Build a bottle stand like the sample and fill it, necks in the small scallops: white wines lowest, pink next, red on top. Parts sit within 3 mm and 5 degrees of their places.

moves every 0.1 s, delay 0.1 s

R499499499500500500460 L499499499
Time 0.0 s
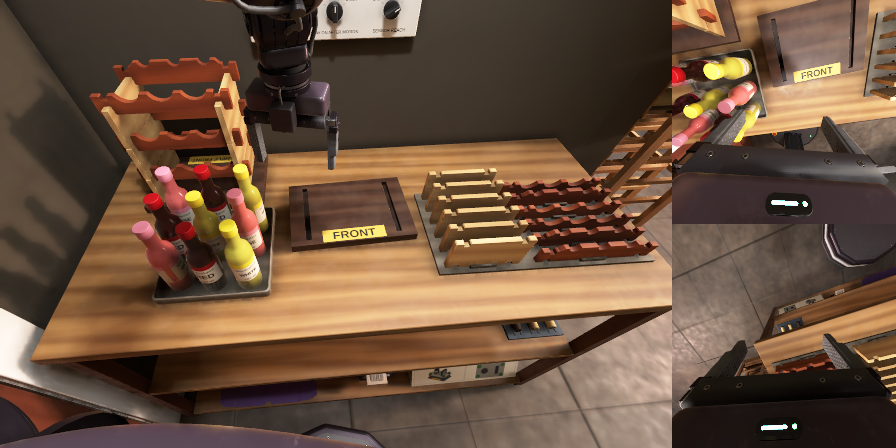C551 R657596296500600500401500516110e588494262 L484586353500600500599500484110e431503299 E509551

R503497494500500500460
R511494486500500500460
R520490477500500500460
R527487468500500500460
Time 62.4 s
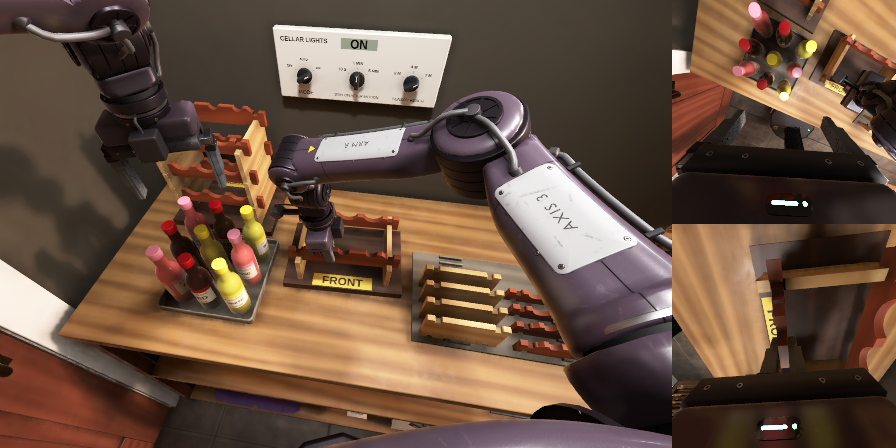C550 R498655353518598498511500599011e541552319 L441586338500600500598500521110e411503268 E488550

hold
hold
hold
R501500499500500500515
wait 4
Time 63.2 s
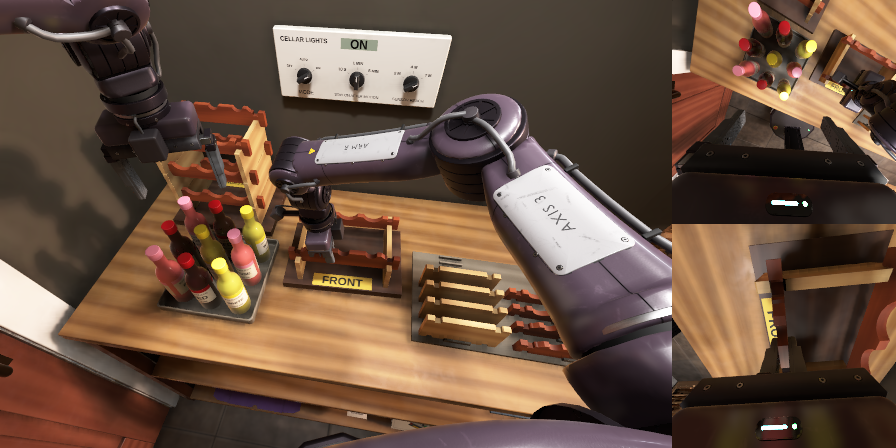C550 R498656353518598498511500599011e541552319 L441585338500600500598500521110e411503269 E488550

hold
hold
hold
R501492499 L501503498502502500460
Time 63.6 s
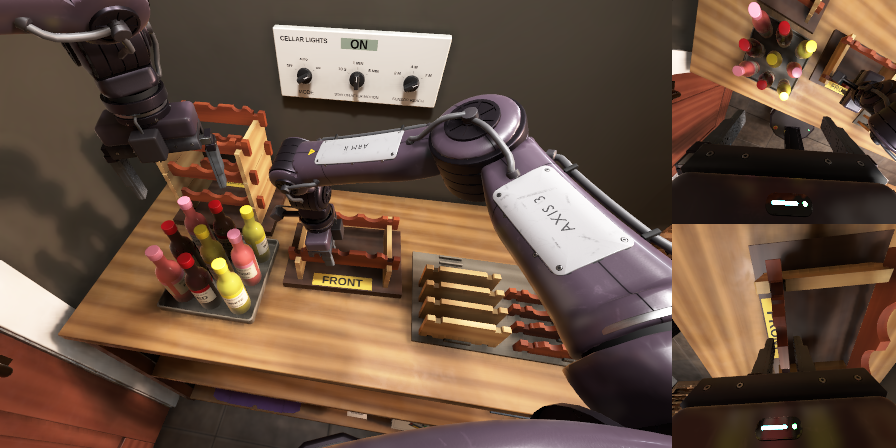C550 R498656353518598498511500599026e541552319 L441586338500600500598500521110e411503268 E488550

R501481499 L501509498504504499460
R502475498 L501516497507508499460
R504477498500500501500e506484500 L501522497510511499460e474517496
R513482497500500503500e516481501 L501525497512512498460e469524495
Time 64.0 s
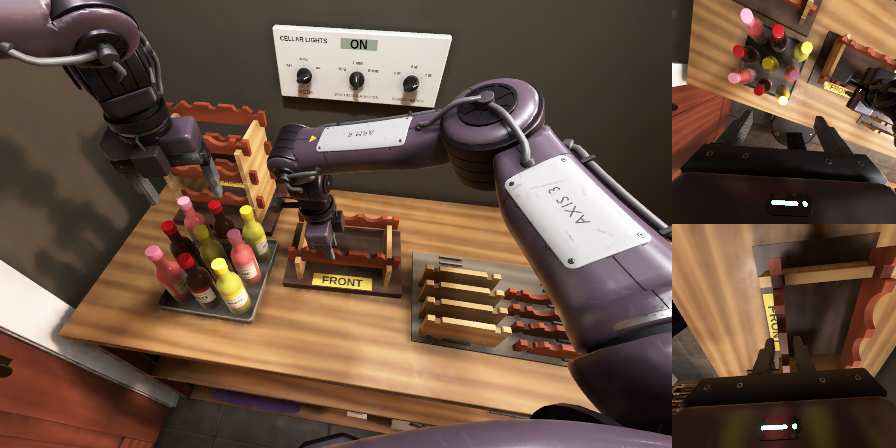C550 R498648353517598498511500599026e543549319 L441591338501600508599498512082e407505267 E488550

R527489496500501505500e535483502 L501526497512512498473e470527493
R540494495501501507497 L502525497512513498500e474526492
R547495494501501508500 L504525497512513498500
R550495493501501509500 L504525496512513498500
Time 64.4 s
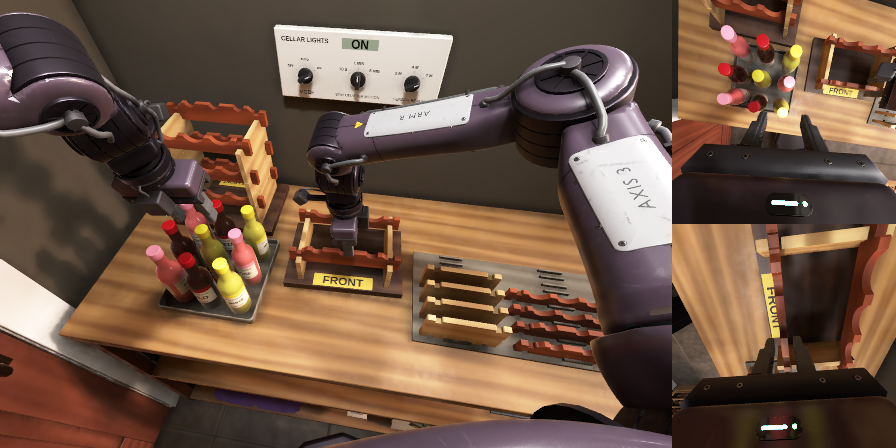C550 R511644351509600499512500599026e559541319 L441603337508597525599494492047e394515263 E488550

R550495492501501510500 L503525496512513498500
R549495493501501510500 L502525496512513498500
R549496493501501509500 L502525496512512498500e481528488
R549496493502502509500 L501525496512512498500e481531486
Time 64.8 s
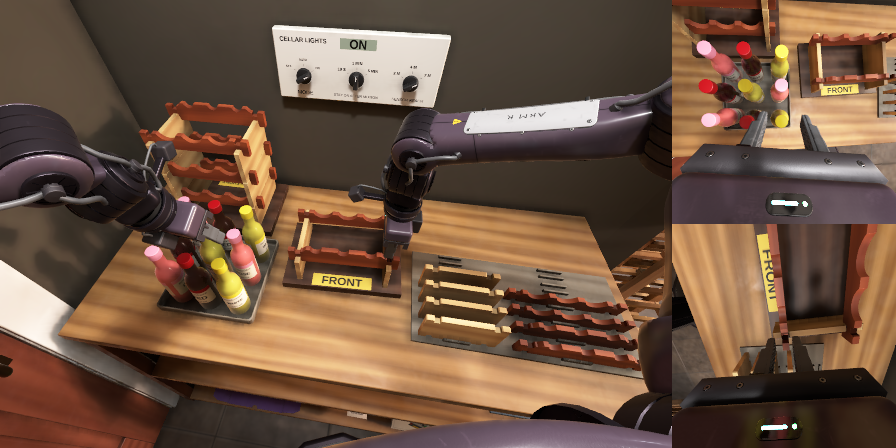C550 R530642349496600501513500599023e588539311 L442613336515591538596495473047e384525257 E488550

R549496492501502509500 L501524496512513498500e483534485
R549496493501501509500e545515459 L501521496510511499500e487530487
R549496493501501509500 L501516497508508499500e492520490
R551496493501501509500 L501509498505505499500e495513493
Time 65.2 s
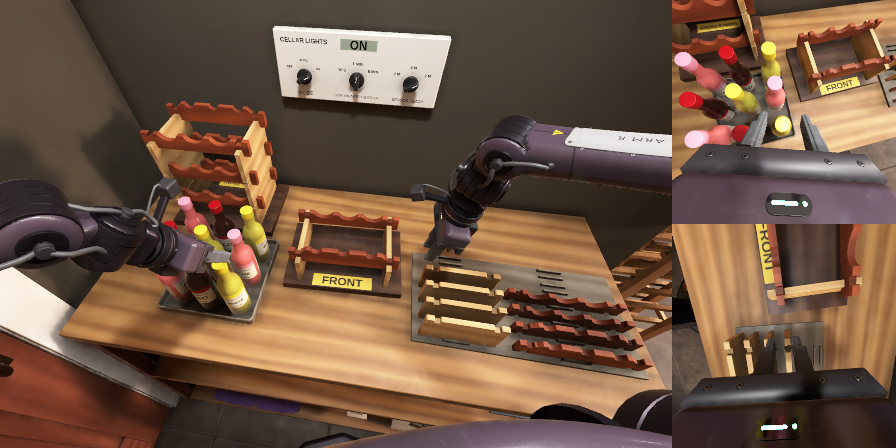C550 R554641346480598504515499599023e611543294 L442625335526583550589499455047e376538250 E488550

R549495493501501509500
R542496494501501507500
R531497495501501505500 L500499499501500500500
R519498497501501503500
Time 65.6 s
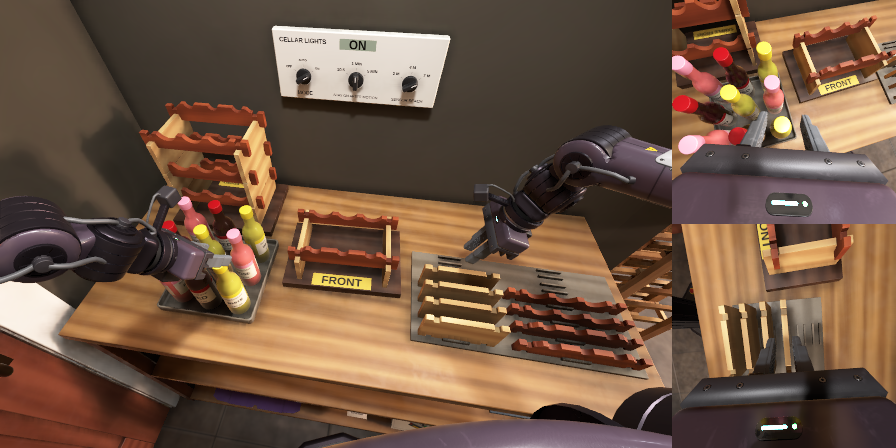C550 R573639344468595506517500599023e623549276 L442626335528581551588500452047e374542248 E488550

hold
R500499499500500500500
hold
hold
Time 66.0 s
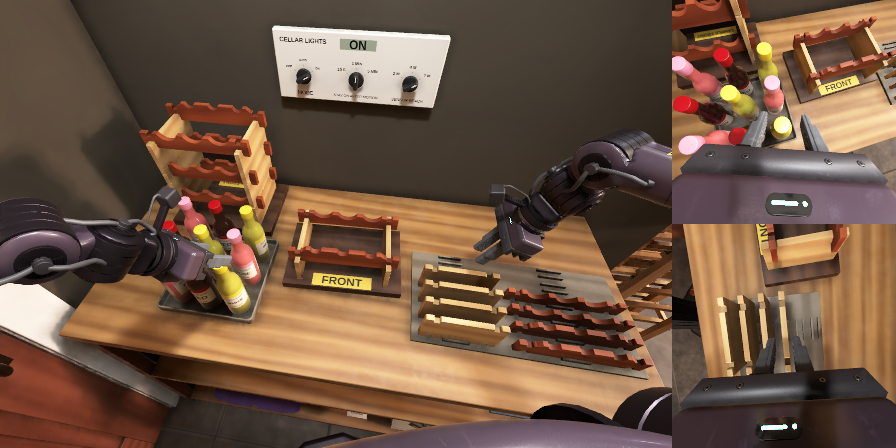C550 R577639343466594506518500598023e625550272 L442626335528581552588500452047e374542248 E488550

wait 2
R498498499 L499499498
L499499497
L499499498
hold
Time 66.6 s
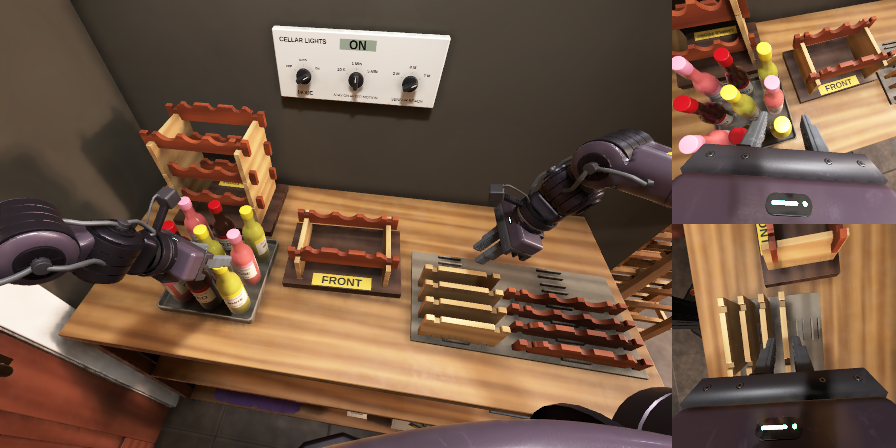C550 R577639343467594506518500598023e625550272 L442626335528581552588500452047e374542248 E488550

hold
L499510499
L499521499
L499525499
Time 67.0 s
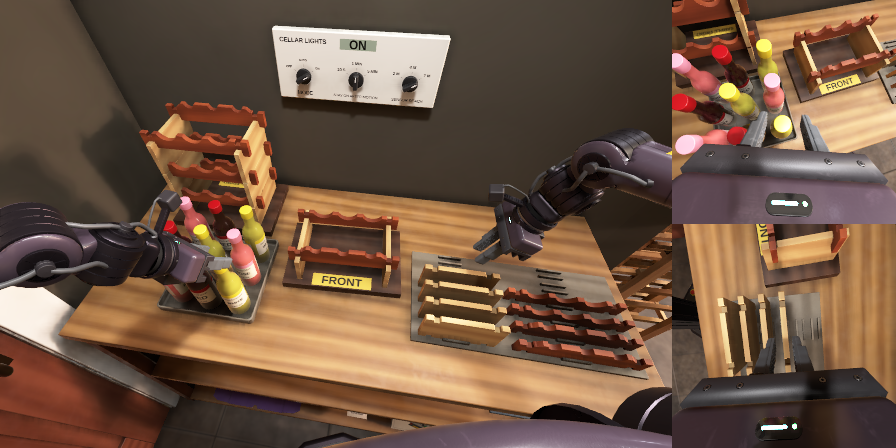C550 R577639343467594506518500598023e625550272 L442629335528581552588500452047e374542248 E488550

L500521499
L499512499
L499503498
L499500498500500500500
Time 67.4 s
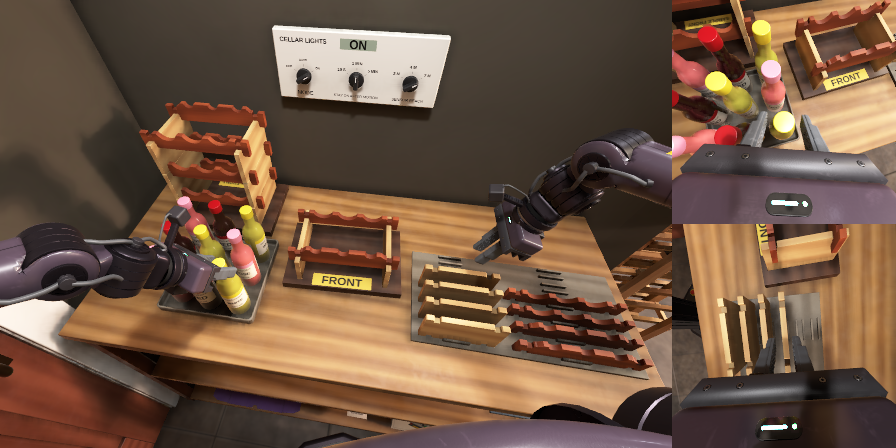C550 R577639343467594506518500598023e625550272 L442637335528581552588500452047e375546250 E488550

L500499498500500500460
L500499499500500500460
L499499500500500500460
hold
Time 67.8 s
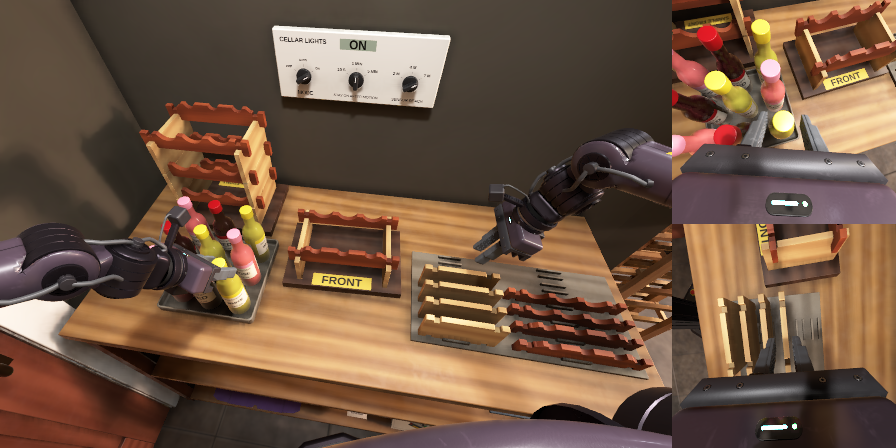C550 R577639343467594506518500598023e625550272 L442637335528581552588500452039e375546251 E488550

L500499499500500500468
hold
hold
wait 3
L500489498
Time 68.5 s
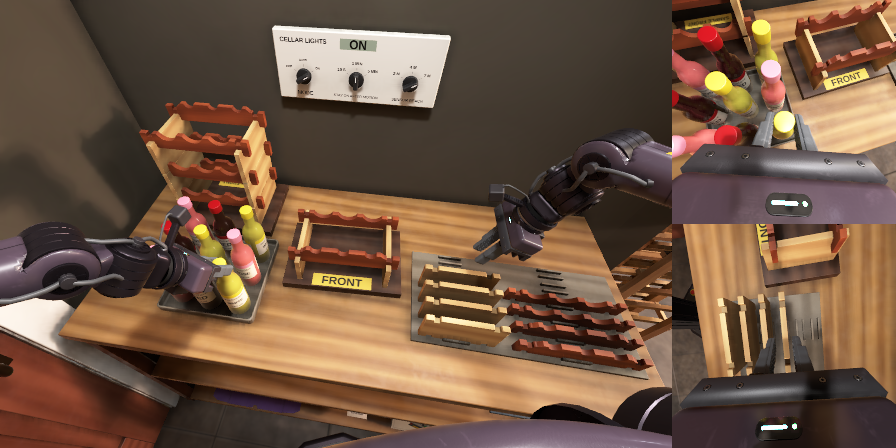C550 R577639343467594506518500598023e625550272 L442637335528581551588500452028e375546251 E488550

L502478498501502500500
L510468497503505503500
L518464493505509507500
L525466491507512508500
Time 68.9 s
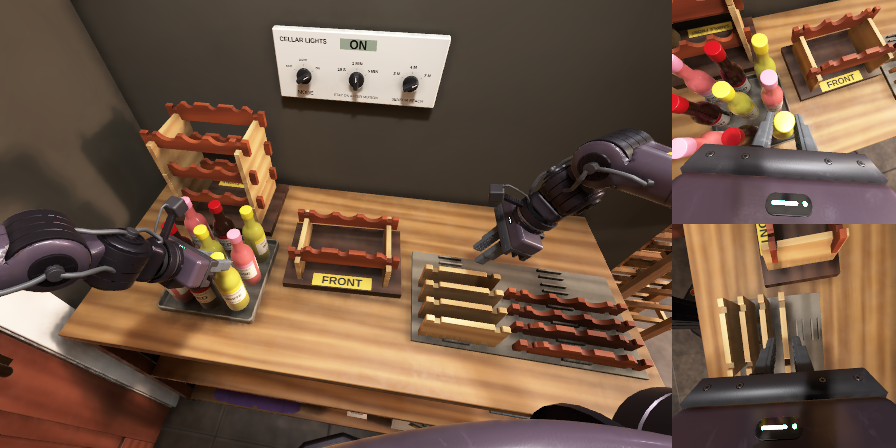C550 R577639343467594506518500598023e625550272 L444629334528581551586503449028e375543249 E488550

L528472491508513509500
L529478491508514509500e509486514
L528481491509514508500e510486514
L526485492509513508500
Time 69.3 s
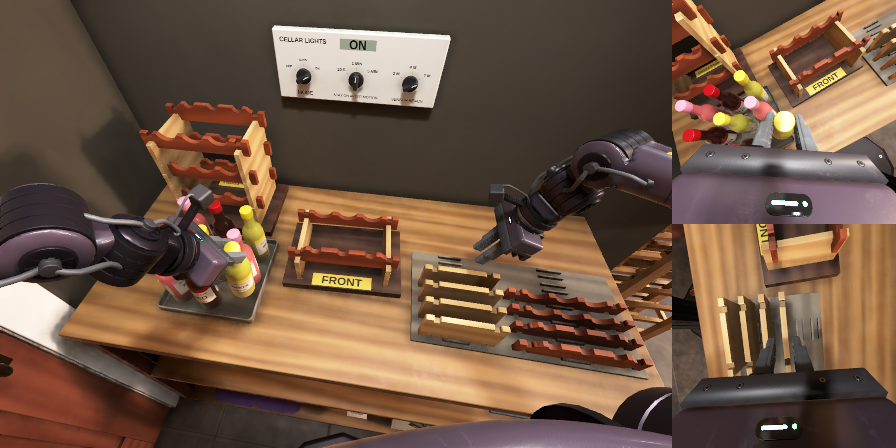C550 R577639343467594506518500598023e625550272 L454618332527579555575518436028e377537253 E488550

R499499498 L526487493510513508500
L524490496511512508500
L523492498512512508500
L522494499512512507500
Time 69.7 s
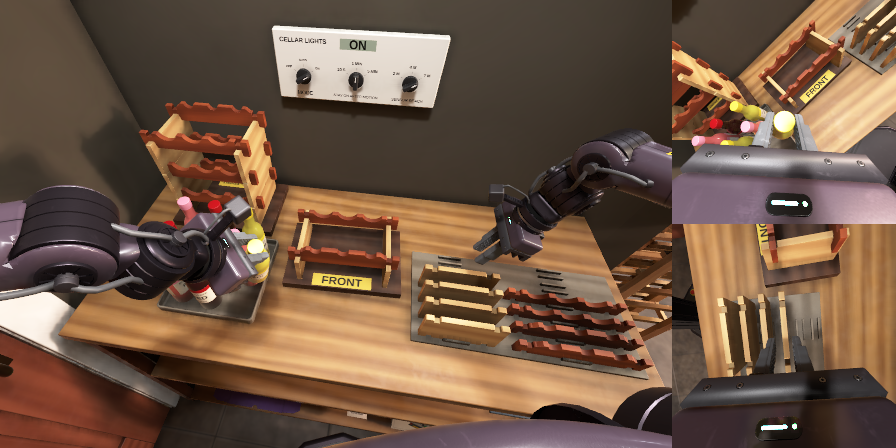C550 R577639343467594506518500598023e625550272 L468611329529574561555539427028e381534259 E488550

L521496500512511507500e511498515
L520498501513510507500
L521500502513511506500
L522503503513511506500
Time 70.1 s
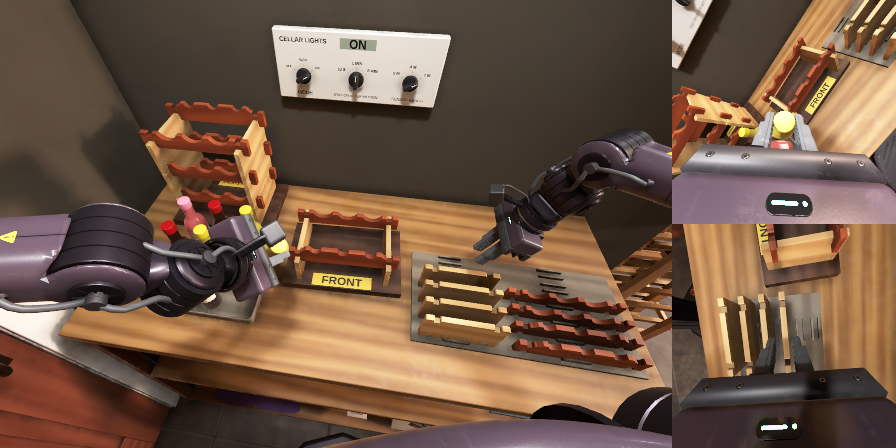C550 R576639343467594506518500598023e625550272 L477610330532565569537558428028e386533266 E488550

L522505504514510505500e512509517
L522508504515510505500e511515517
L522510505515510505500e508527515
L523512506515510504500e510537514
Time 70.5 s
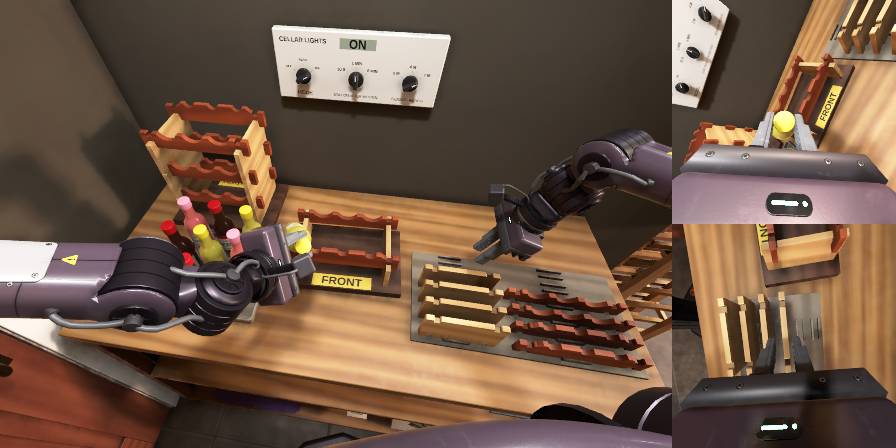C550 R576639343467594506518500598023e624550272 L487612332538554575523573435028e390539272 E488550

L523514507515510503500e512539514
L523515508516509502500e517540514
L525515508516509502500e519544513
L525516508516509502500e520547508
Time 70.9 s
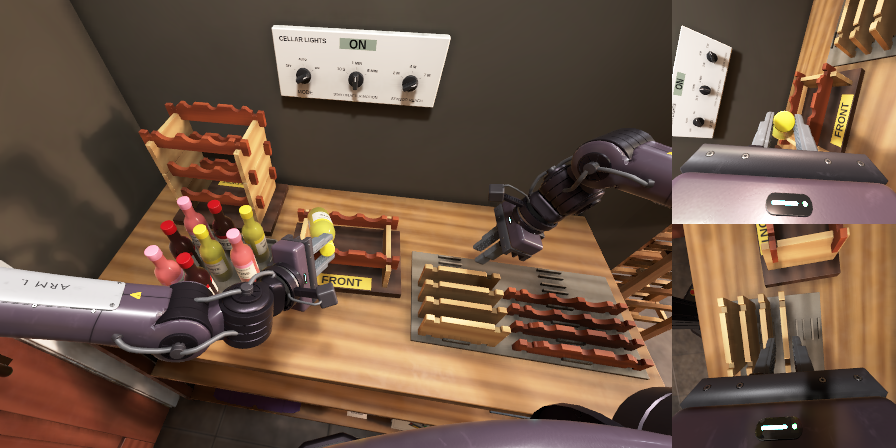C550 R576639343467594506518500598023e625550272 L499619336548537579508588454028e396555279 E488550

L526516509517509501500e520547503
L526517510517508500500e522547500
L526520510517508500500e525546498
L526523510518508500500e529545495
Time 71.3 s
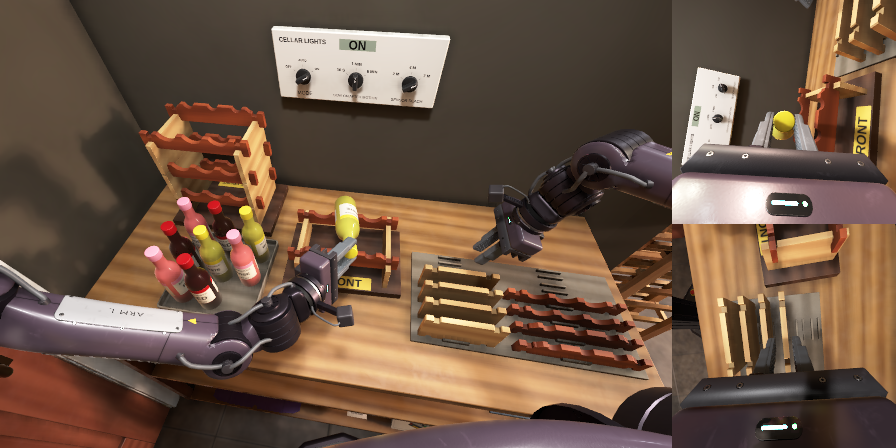C550 R576639343467594506518500598023e624550272 L509627340557522579501596473028e404575281 E488550

L524525510517507500500e532542494
L517524507512505499500
L509520503507503499500
L503511500
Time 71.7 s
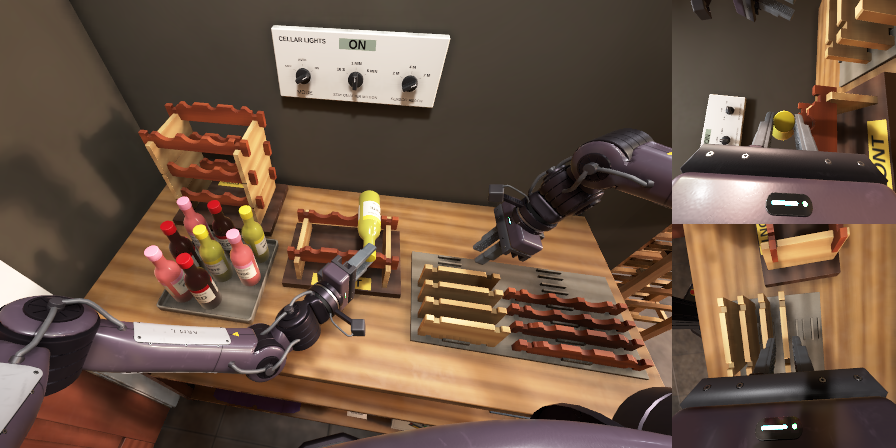C550 R576639343467594506518500598023e624550272 L520637345566504575499600496028e416592279 E488550

hold
hold
hold
hold
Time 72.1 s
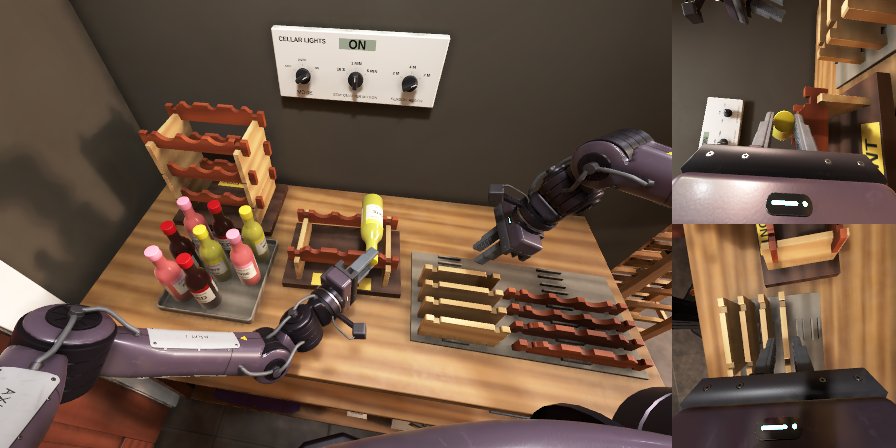C550 R576639343467594506518500598023e624550272 L521642345567501574500600499028e419594278 E488550

hold
hold
L499498499
hold
L499498499
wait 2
L499505499503501500500
L499511499503502500500
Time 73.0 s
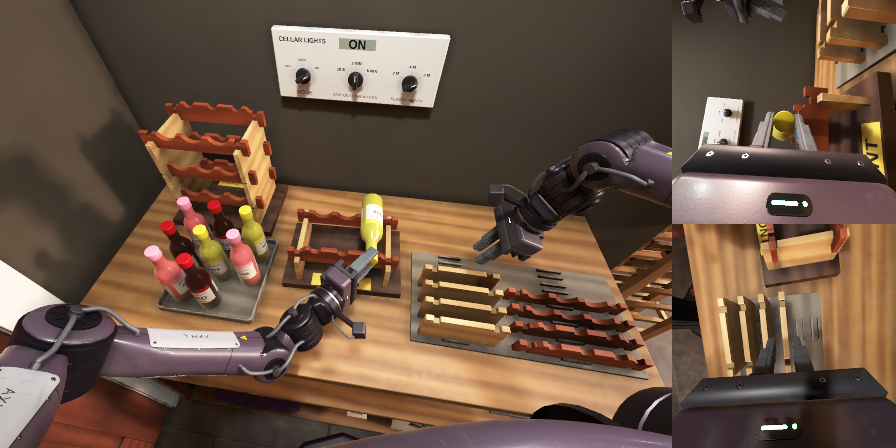C550 R576639343467594506518500598023e624550272 L521642346567501574500600499028e419594278 E488550

L499512498503502499500
L499508499
hold
hold
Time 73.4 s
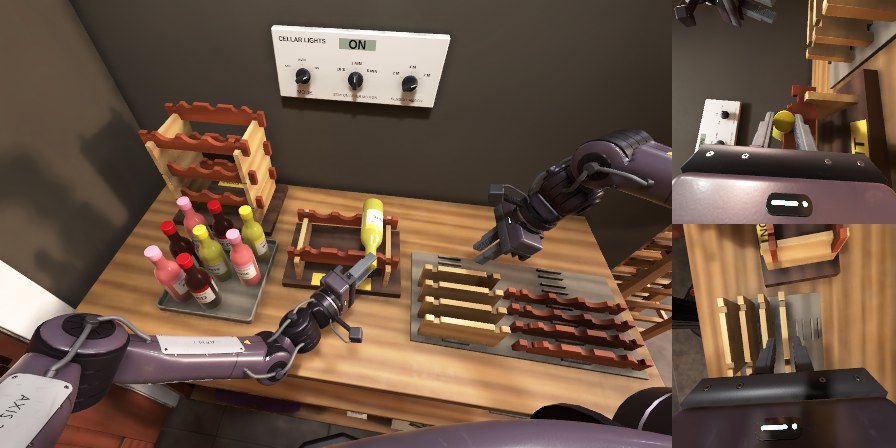C550 R576639343467594506518500598023e624550272 L521647346569499572500600501028e421598276 E488550

L499498498
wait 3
L499498499501500500520
hold
hold
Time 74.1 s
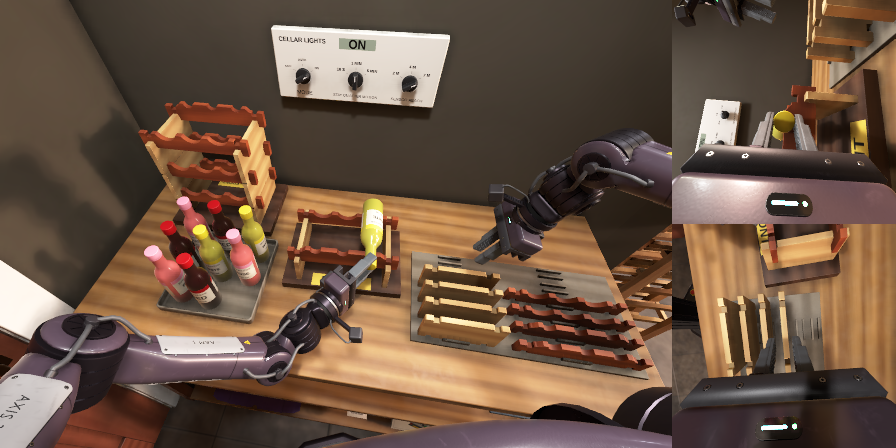C550 R576639343467594506518500598023e624550272 L521647346569499572500600501028e421598276 E488550

hold
hold
hold
L495500494
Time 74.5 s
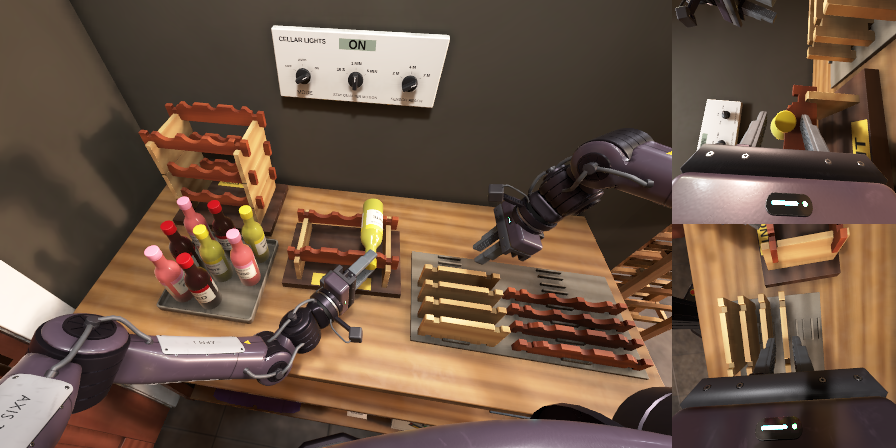C550 R576639343467594506518500598023e624550272 L521647346569498572500600502048e422598277 E488550

L487499485
L482498483498499500500
L482496489497499499500
L481494497493498499500e483487501
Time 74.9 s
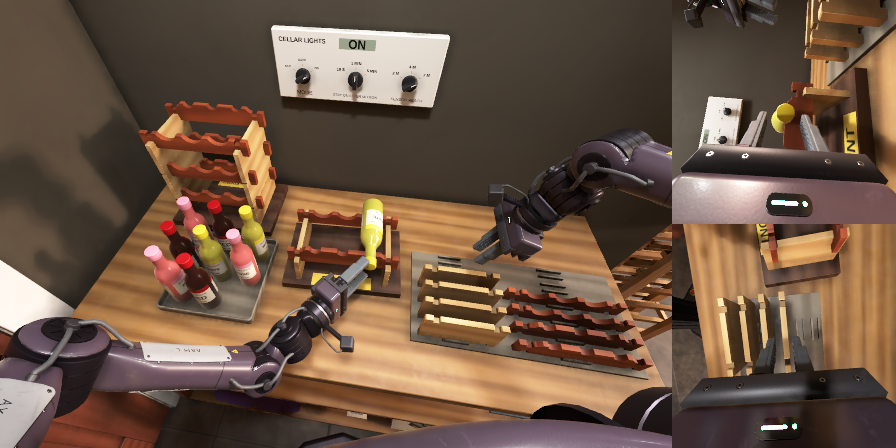C550 R576639343467594506518500598023e624550272 L516647341568500573500600500048e417597275 E488550

L478493504488497499500e478479503
L475492510485497498500
L474492511483496498500
L474490511482496498500
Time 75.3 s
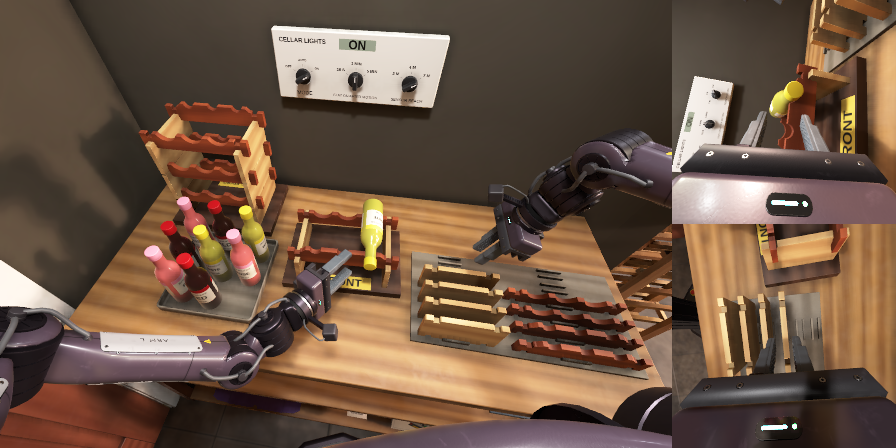C550 R576639343467594506518500598023e624550272 L506644344565512575503598481048e407589275 E488550

L473490511482496497500
L474491512483496497500
L474491512483496498500
L474491512482496498500e485472498
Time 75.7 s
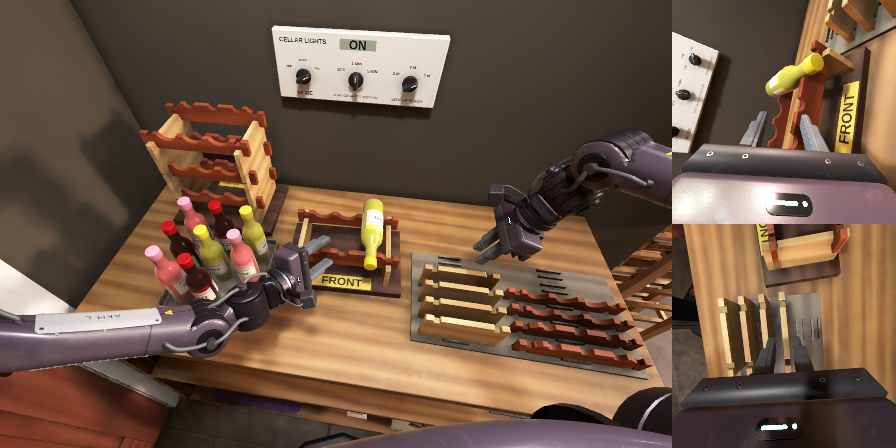C550 R576639343467594506518500598023e624550272 L495641349561530573509589456048e396578273 E488550

L475491511482496498500
L475491511482496498500
L474491511482495498500
L474491511482495498500
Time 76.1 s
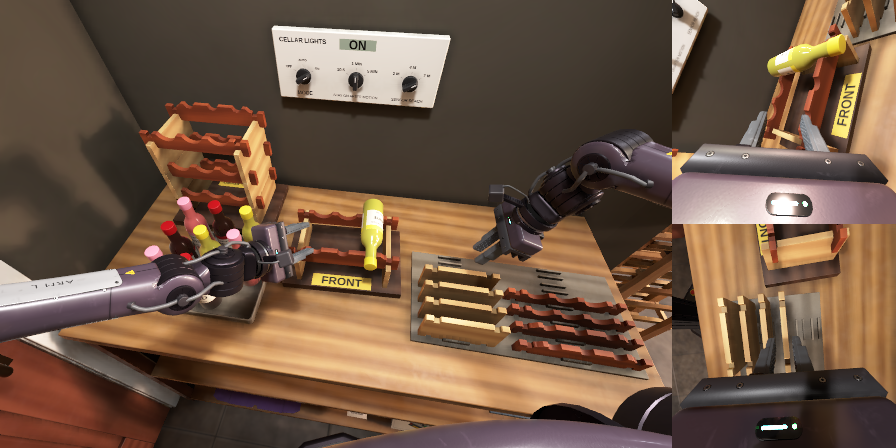C550 R576639343467594506518500598023e624550272 L485637354558545567514576437048e389567271 E488550

L474492511482496498500
L475492511482496498500
L474491511483496498500
L475491511483496498500e505484508
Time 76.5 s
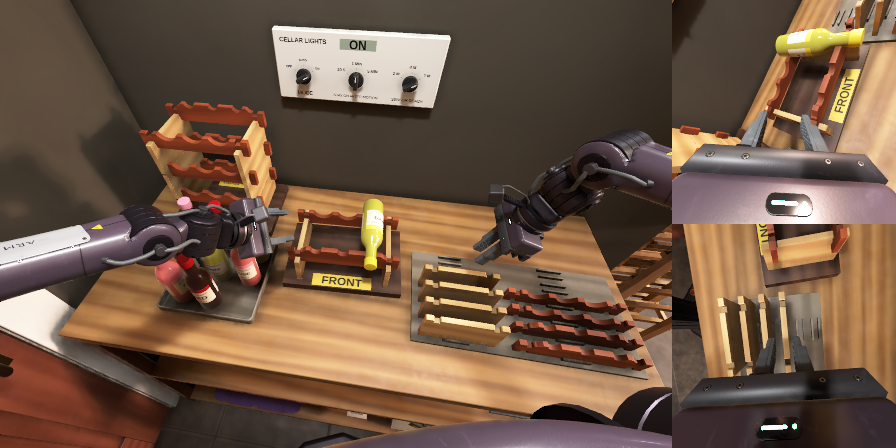C550 R577639343467594506518500598023e625550272 L473633360555562555522553418048e387559270 E488550

L474491511482496498500
L475491510482496498500
L475491510482496498500
L475491510483496499500
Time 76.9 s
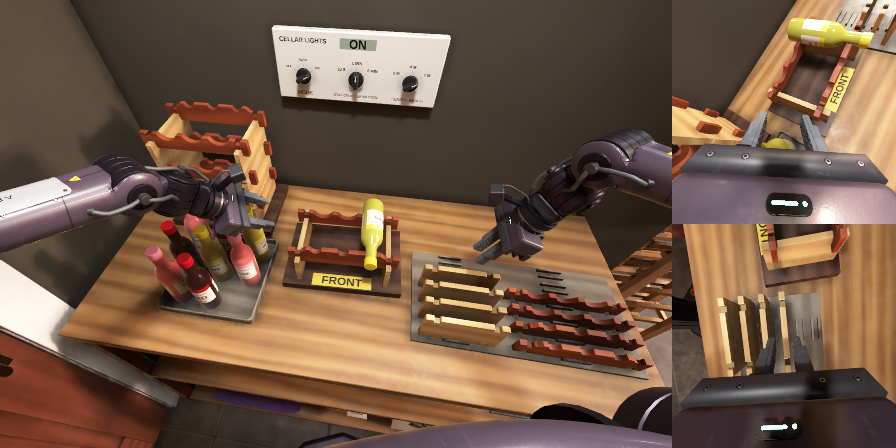C550 R577639343467594506518500598023e625550272 L462629366555574540529528409048e389553273 E488550

L475492509483496499500
L478493508485496498500
L483495505488497498500
L489497503493499499500
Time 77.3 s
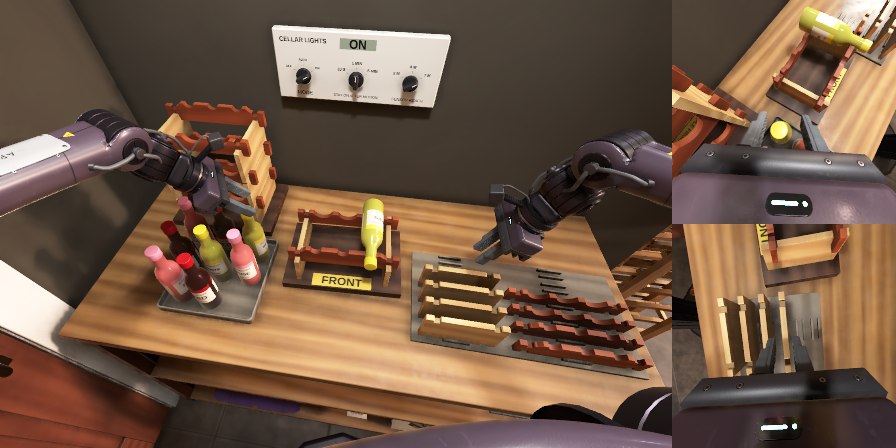C550 R577639343467594506518500598023e625550271 L452626370555580525535504407048e395549279 E488550

hold
hold
hold
L499499498
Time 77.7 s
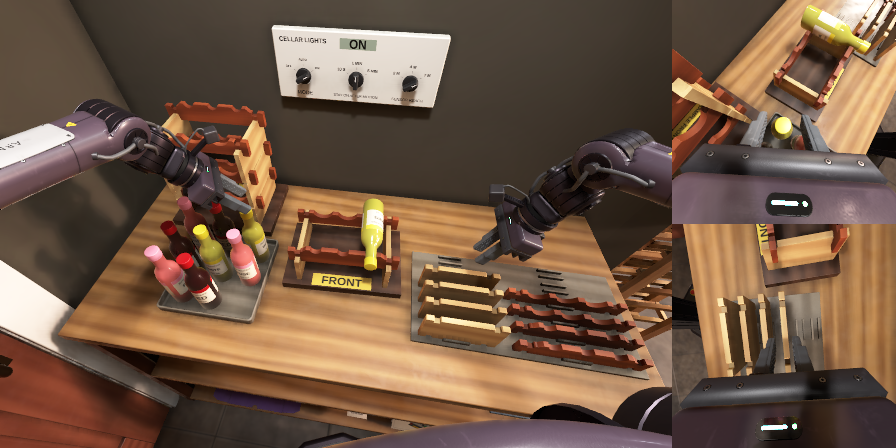C550 R577639343467594506518500598023e625550271 L450626371555581521536500407048e398548281 E488550

hold
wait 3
L499500497
hold
hold
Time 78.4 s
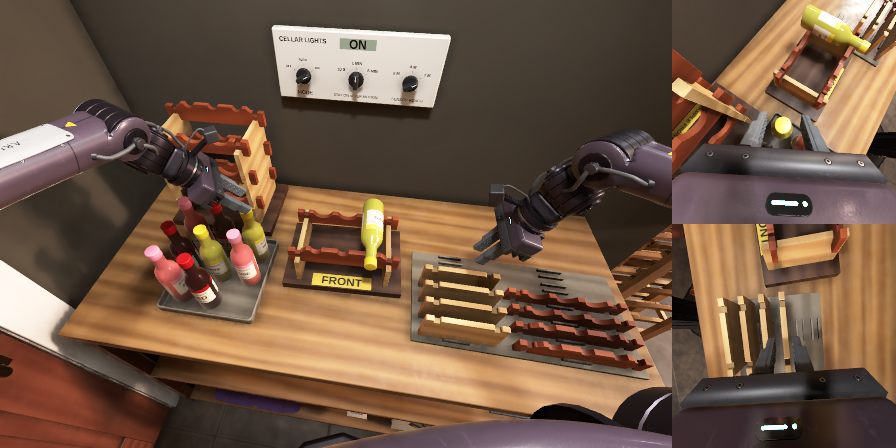C550 R577639343467594506518500598023e625550271 L450626370555581522536501407048e398548281 E488550

hold
L500510499
L500521499499499500500
L499525498
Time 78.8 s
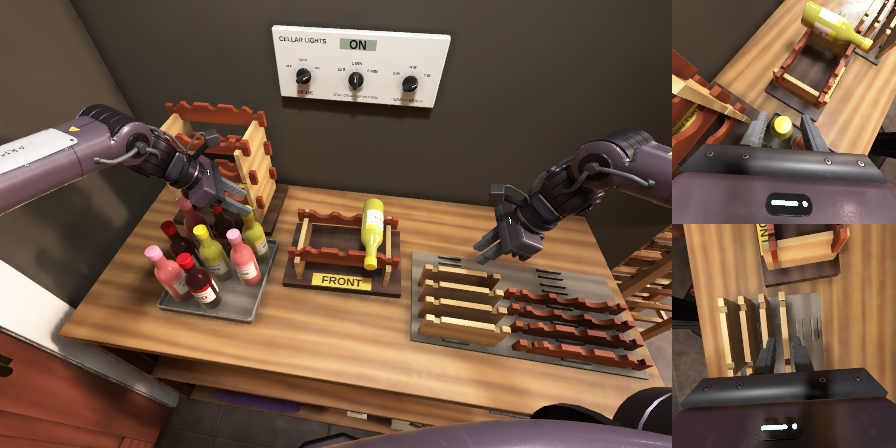C550 R577639343467594506518500598023e625550272 L450629370555581521536500407048e398549281 E488550

L499521498
L499512498
hold
hold
